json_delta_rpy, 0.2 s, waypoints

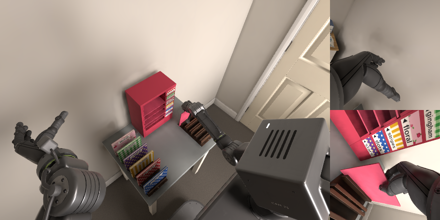R 562 -387 131, 1 -43 -90, 100 1 0, 0, tips 13 33 104, 20 45 105, 4 45 104, -8 33 51, -17 32 46. L 491 271 731, 86 -50 -12, -47 -86 21, 81, tips 13 10 103, 18 -89 104, 3 -89 105, -11 -90 102, -24 -88 86. Base. Camera 153 225 1076, 43 -42 -80, -66 -75 4

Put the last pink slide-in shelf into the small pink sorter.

{"right": {"position": {"x": -0.8, "y": 14.1, "z": 40.0}, "rotation": {"roll": 0.4, "pitch": -0.2, "yaw": -0.5}, "thumb": {"thumb_x": 2.7, "thumb_y": 19.2, "thumb_z": -8.4}, "index": {"index_x": -2.3, "index_y": -9.0, "index_z": -3.8}, "middle": {"middle_x": 1.0, "middle_y": -8.8, "middle_z": -4.6}, "ring": {"ring_x": -0.2, "ring_y": 0.2, "ring_z": -0.2}, "little": {"little_x": 0.5, "little_y": -0.1, "little_z": -0.1}}, "left": {"position": {"x": -0.4, "y": -0.1, "z": 0.2}}, "base": {"forward": -0.1, "left": 0.4, "turn_left": 0.0}}
